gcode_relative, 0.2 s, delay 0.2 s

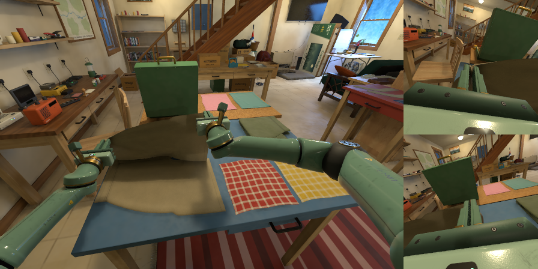R 695 -242 1044, 99 -17 -4, -17 -99 -1, 3. L 783 163 943, 98 -18 -3, -18 -98 0, 10. Base. Head -20 34. Camera 174 -30 1331, 77 -28 -57, -34 -94 0

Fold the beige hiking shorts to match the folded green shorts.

T1 G91 G1 X-13.7 Y1.7 Z-19.2 A0.0 B0.0 C0.0 S0.0
T2 G91 G1 X-8.5 Y1.6 Z-8.5 A0.0 B0.0 C0.0 S5.0
